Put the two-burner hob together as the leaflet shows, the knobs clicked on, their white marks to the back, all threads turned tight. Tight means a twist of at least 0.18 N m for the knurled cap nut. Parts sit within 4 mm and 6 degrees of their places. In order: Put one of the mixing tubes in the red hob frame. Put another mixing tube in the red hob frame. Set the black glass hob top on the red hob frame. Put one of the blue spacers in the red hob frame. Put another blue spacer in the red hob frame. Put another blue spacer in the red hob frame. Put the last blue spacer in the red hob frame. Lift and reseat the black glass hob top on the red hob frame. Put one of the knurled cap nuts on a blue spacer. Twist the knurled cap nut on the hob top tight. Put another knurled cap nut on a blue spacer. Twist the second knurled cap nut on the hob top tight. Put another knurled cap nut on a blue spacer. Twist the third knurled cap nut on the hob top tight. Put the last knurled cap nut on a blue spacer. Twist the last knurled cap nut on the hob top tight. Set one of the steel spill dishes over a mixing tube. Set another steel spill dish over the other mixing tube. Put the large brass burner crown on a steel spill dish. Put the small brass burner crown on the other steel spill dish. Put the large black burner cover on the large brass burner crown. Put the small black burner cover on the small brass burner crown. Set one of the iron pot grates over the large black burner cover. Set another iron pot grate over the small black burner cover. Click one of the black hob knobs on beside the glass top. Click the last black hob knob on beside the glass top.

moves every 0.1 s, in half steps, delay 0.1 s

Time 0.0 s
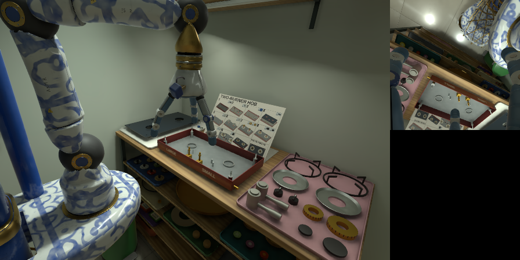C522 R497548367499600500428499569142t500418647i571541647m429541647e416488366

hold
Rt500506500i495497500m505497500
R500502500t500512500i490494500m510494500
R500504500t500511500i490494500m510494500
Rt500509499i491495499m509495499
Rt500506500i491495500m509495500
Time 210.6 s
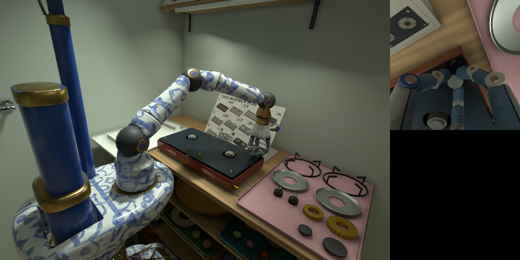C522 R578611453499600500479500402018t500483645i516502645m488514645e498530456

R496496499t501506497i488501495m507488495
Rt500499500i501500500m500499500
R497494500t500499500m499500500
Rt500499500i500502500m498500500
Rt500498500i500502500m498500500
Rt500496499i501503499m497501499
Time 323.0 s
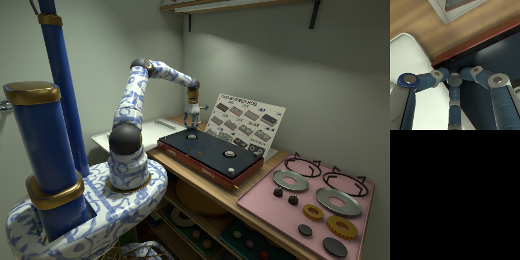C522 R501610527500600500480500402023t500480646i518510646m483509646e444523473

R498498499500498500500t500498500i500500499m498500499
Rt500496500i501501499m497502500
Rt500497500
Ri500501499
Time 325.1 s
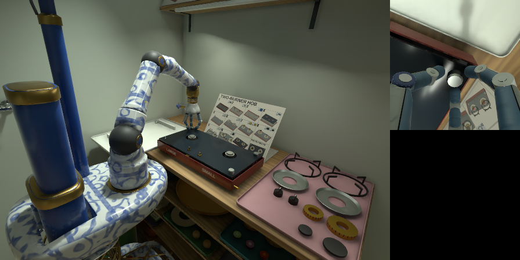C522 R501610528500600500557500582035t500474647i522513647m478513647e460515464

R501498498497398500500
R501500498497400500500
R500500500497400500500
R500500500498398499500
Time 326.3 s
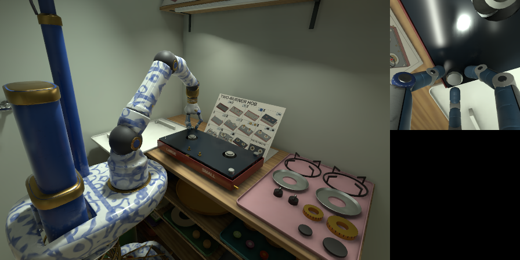C522 R501610527500600500400500491035t500474647i522513647m478513647e474515457

R500500500498400499500t500512500i490494500m510494500
R500500500498430499500t500512500i490494500m510494500
R500498500500472500500t500501499i498498499m502499499
Rt500505495i493494494m506496495
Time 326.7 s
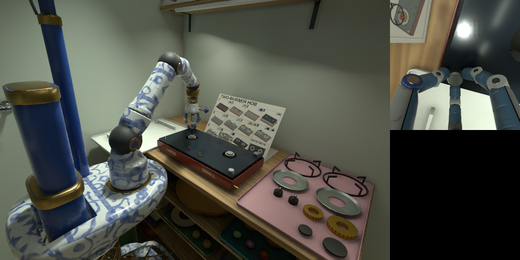C522 R501610527500600500418500443022t500481648i517511648m484509647e477516456

R500500500t500509494i489491492m510494493
Rt500509496i490492494m508495495
Rm507496496
R500496500500502500500i490492494
R500498500500520500500t500512494i485489491m513493493
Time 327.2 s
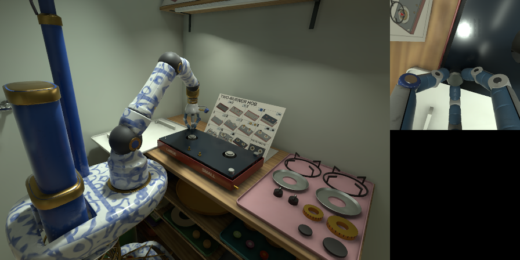C522 R501610527500600500417500444020t500482646i516510646m485509645e477516456

R500498500500546500500i485488490m514492492
R500498500503560500500t500512494
R498496499503564500500t500514493i482488489m514491491
R498496499500566500500t500516492i480488488m516489490
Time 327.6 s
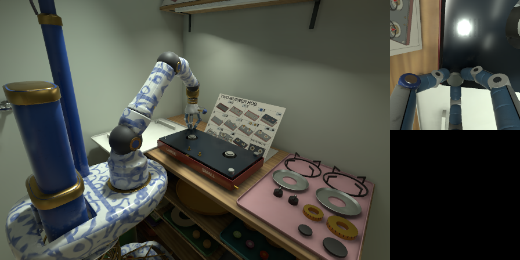C522 R501611527500600501402500483019t500482646i516509646m486509645e475515457

R500496500500564500500t500517491i479488487m517489489
R498496499502564501500t500515492i481489489m514490491
R500496497502566501500t500513494i484491491m510491494
R500496497500564500500t500515493i482491490m512490493e479496509
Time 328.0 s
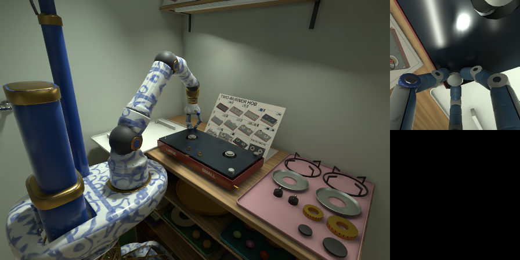C522 R501611528500600500405500532019t500482646i517508646m487509645e472515458

R498496499500564500500t500517491i479490487m514488490
R498496499501564498500t500519490i477488485m517486488
R497496498500564500500
R497496498502564501500
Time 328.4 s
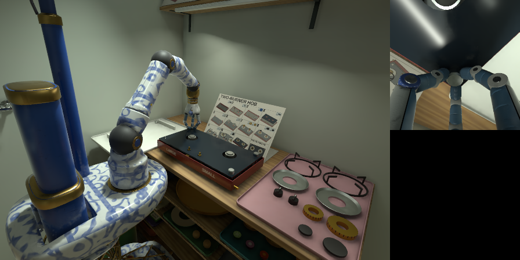C522 R502611528500600500428500569019t500482646i516507645m487510645e468515460

R497496498502566501500m516485488
R497494498500566500500i475490485m515484488
R497496498500564500500
R494496498502552501500i474492485m514482489
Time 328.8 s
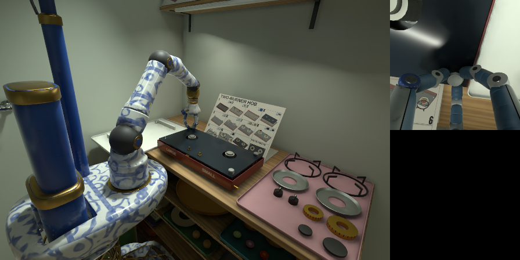C522 R502611528500600500470500595019t500482646i517506645m488511645e466515461

R494496498502534501500
R494496498500524500500
R494494501500522500500i473494485m515483487
R499494502502522501500t501518490i475496486m517482486
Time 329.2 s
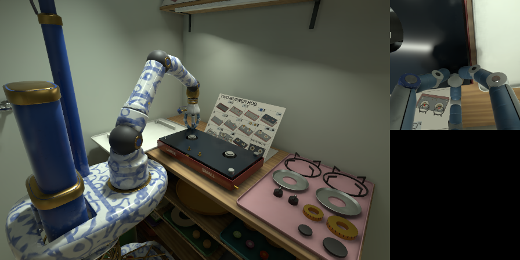C522 R501611527501600500495500600018t500483646i516505645m485510646e464515462

R499494502502522501500
R497494500500522500500
R499494502500522500500t501518490i474498486m516480486
R500494500502522501500t501518490i475500487m516479486
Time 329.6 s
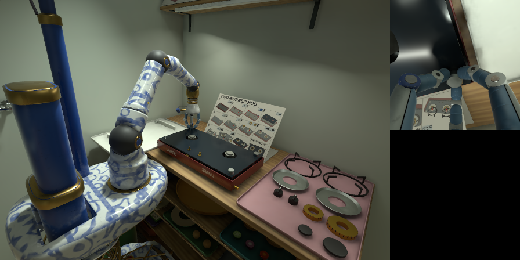C522 R501611527500600500511500599018t500483645i515503645m486511646e463515462

R500494500502522501500
R500494500500522500500i474502487m515477486
R500500500500498500500t501517491m514475486
Rt501517490i473503486
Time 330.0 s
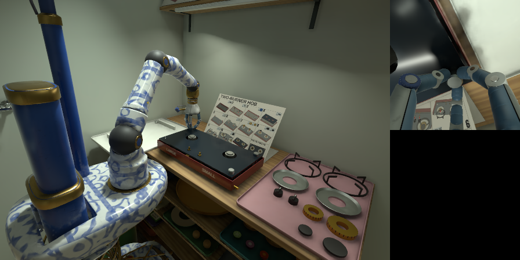C522 R501611527500600500525500597018t500483645i515503645m486512646e463515463

hold
Rt501517491i473504487m514475486
hold
Rt501515492i478499488m516480487
R501498498t500506497i490501496m506490496
R501496498t500499500i501500500m500500501
R500494500t500499500i501501500m499500500
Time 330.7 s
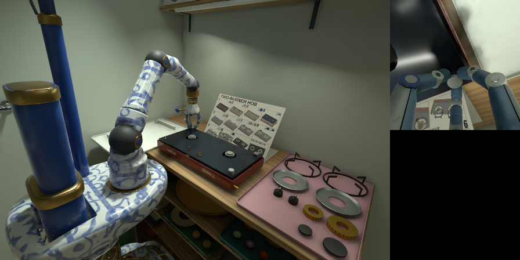C522 R501611527500600500520500598019t500482645i516503645m486512646e463515462

R500496500t500499500m498500500
Rt500499499i500502499m498500499
Rt500496500i503504500m496501500
Rt500493501i505507501m494501500
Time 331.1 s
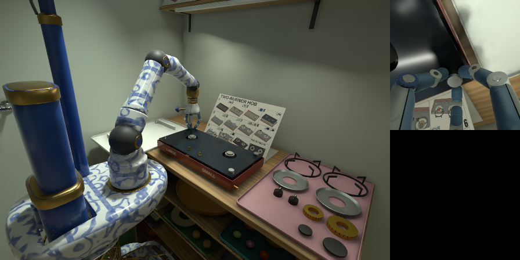C522 R501611527500600500521500598025t500479645i518505645m483514646e463515462

Rt500494501i505508501m494500500
Rt500497501i503505501m496500500
hold
hold
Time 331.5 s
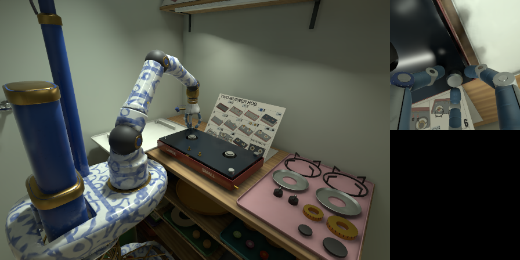C522 R501611527500600500521500598037t500474647i523513646m477513646e463515462

Ri500501500m500499500
hold
R500502497
hold
R500500500
Rt500499500
hold
R499494502
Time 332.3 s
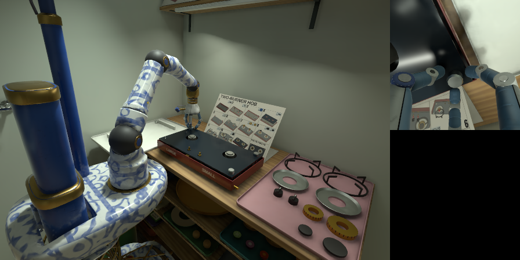C522 R501611527500600500521500598036t500474646i523513646m477513646e463515462

R496474505
R484464518504502501500t500495500i505503500m496503500
R461476543513508499500t500489500i509505500m491506500
R445492566520512500500t500486500i512507500m488507500
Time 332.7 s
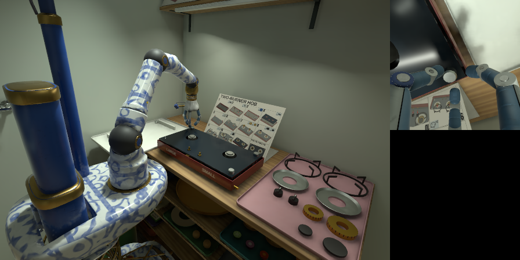C522 R497605532500600505523496597045t500469647i526515646m474515646e461513462

R437500573524514500500t500490500
R436502575524514500500
R434504578523514502500
R435504576525512503500
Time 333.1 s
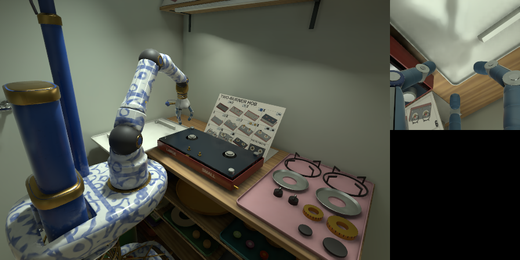C522 R483606549501598521534480592065t500459647i535520646m465520646e455515465

R435504576525512503500
R435504576525512503500
R435506576525512503500
R435504576524512505500
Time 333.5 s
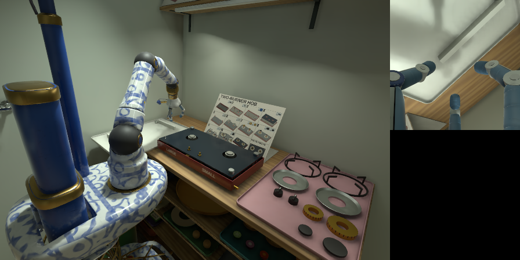C522 R468607567502593538543465583066t500459647i535520646m465520646e449518469

R435504576525512506500
R435504579525512506500
R435504576525512506500
R436506575525510506500
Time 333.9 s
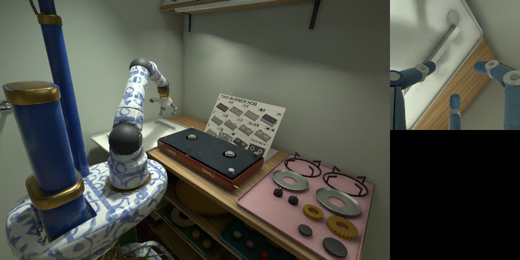C522 R452608586502584554553453570066t500459647i535520646m465520646e442525475

R439508570527510507500
R450512558523510506500
R469518536512504504500
R484522518
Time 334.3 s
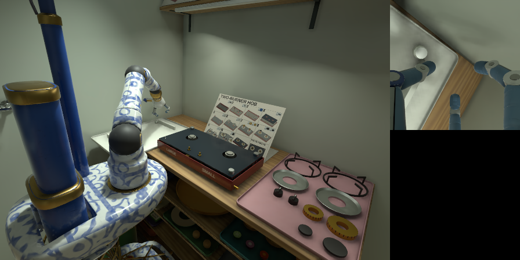C522 R443611597502577563559448562066t500459647i535520646m465520646e436533480

hold
hold
hold
hold
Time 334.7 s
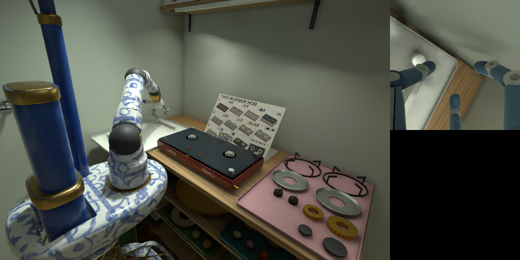C522 R443612598502577564559447561066t500459647i535520646m465520646e435534481

R500480500t500504500i497498500m503498500
R500456500t500510500i492495500m508495500
R501432498t500512500i490494500m510494500
R501420498t500512500i490494500m510494500
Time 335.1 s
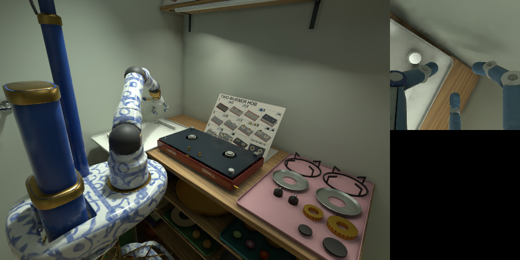C522 R443603598502577564559447561051t500467647i529517646m471517646e435531479

R497430498498496496500t500503499i497498499m503498499
R495456496496492492500t500509497i488493496m512494496
R492508497495486486500t500502500i497499500m502499500
R490556497495480484500t500506499i493496498m507496498
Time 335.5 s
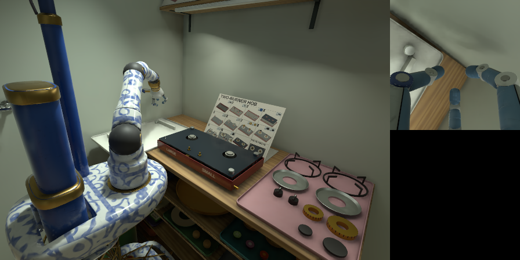C522 R441595597503578562551445566030t500476645i520511644m480512644e435529478

R488578496495478484500t500498501i503502502m497501502e491524516
R491578496493480485500t500503499i496498499m504498499
R492562497495486489500t500497501i503502502m497502502
R494542498497492493500
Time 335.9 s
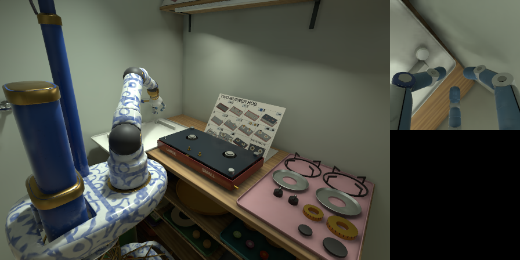C522 R439611596502580559535444575029t500477645i519511645m481511645e434535481

R497520498
R498506499498498499500
hold
hold
